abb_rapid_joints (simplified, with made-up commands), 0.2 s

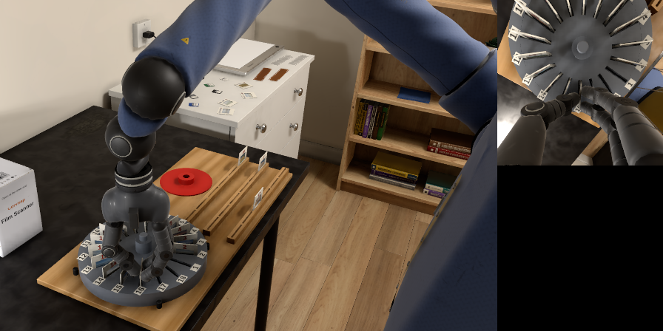R joints 122 -6 -112 104 -58 27 -19, 583 247 72, -2 -2 -100, -77 -64 2, 0, tips 0 -12 176, 15 10 178, -15 10 178. Torso joints 460. Camera 64 755 700, 45 -74 -50, -83 -55 7
MoveAbsJ [122.4,-5.7,-112.0,103.8,-58.5,26.6,-19.3], v10, fine, tool0;
g_MoveTo 0.0;
Set_thumb [0.0,-11.6,176.3];
Set_index [15.2,10.4,177.8];
Set_middle [-15.2,10.2,177.8];
Set_torso [460.5];

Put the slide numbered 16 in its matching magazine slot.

g_MoveTo 4.7;
Set_thumb [0.0,-15.1,176.3];
Set_index [15.2,13.9,177.8];
Set_middle [-15.2,13.7,177.8];
